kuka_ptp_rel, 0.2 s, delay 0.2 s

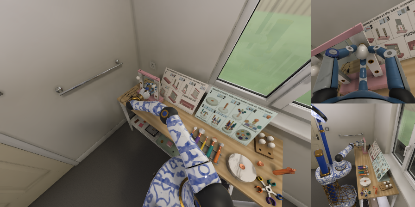R joints -37 84 52 54 33 -98 81, 623 448 232, 96 -28 -1, -17 -54 -82, 28, tips 0 -25 146, 17 11 146, -18 10 146. Torso joints 568. Base. Head 22 50. Camera 12 180 809, 60 24 -77, 38 -93 0

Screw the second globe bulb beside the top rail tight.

PTP_REL {A1 0.13, A2 0.53, A3 0.84, A4 -0.24, A5 -1.35, A6 -0.25, A7 6.71}
GRIP(12.6)
